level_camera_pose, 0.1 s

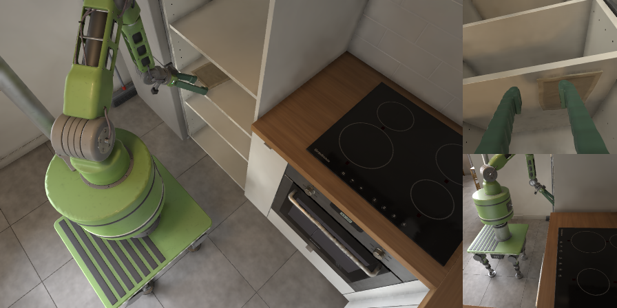R -148 1125 990, 55 72 43, -62 0 78, 70. Camera 1947, 1 88 48, 100 -1 0
R463781498555572543438500578070

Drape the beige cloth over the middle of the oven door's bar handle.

R463784509556571543438500579070
